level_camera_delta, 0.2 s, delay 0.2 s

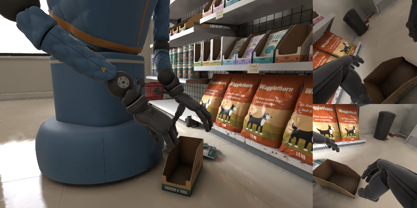R 17 219 571, 8 90 43, 88 14 -46, 27, tips 17 25 124, 25 68 124, 6 68 125, -14 68 121. L 130 222 727, 4 100 8, -88 0 48, 96, tips 17 25 116, 30 -118 116, 6 -119 118, -19 -119 114. Camera 407, 0 17 98, 100 1 0

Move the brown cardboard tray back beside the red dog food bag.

R500500500500500500499t500500500i500501501m500500500r500500500 L497508498500498500500t500499500i500500501m500501500r500500500
